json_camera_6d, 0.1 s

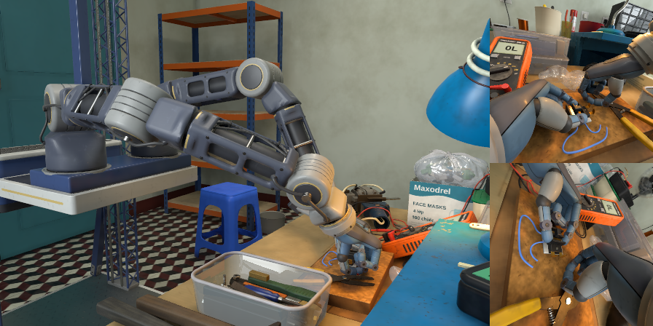R 206 208 744, 0 99 17, 95 -5 30, 0, tips 14 33 90, 17 43 92, 6 36 57, -9 35 50. L 209 181 802, -34 64 -69, -90 -2 43, 9, tips 15 -24 104, 13 -54 106, 5 -38 53, -8 -37 47. Camera 931, 0 -99 -17
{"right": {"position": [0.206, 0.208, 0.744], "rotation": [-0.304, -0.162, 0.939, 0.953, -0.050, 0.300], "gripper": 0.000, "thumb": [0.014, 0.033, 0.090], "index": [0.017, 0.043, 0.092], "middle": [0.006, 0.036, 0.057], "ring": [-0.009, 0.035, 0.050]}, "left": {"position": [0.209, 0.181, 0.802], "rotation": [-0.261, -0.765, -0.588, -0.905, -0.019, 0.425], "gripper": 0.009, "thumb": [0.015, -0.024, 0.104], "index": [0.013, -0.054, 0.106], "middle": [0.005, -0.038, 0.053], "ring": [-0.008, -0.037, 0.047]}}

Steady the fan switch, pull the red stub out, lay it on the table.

{"right": {"position": [0.206, 0.205, 0.744], "rotation": [-0.304, -0.162, 0.939, 0.953, -0.050, 0.299], "gripper": 0.000, "thumb": [0.015, 0.035, 0.089], "index": [0.017, 0.041, 0.090], "middle": [0.006, 0.036, 0.057], "ring": [-0.008, 0.035, 0.050]}, "left": {"position": [0.208, 0.183, 0.802], "rotation": [-0.260, -0.764, -0.591, -0.905, -0.021, 0.425], "gripper": 0.000, "thumb": [0.016, -0.055, 0.090], "index": [0.019, -0.022, 0.090], "middle": [0.005, -0.038, 0.052], "ring": [-0.008, -0.037, 0.047]}}
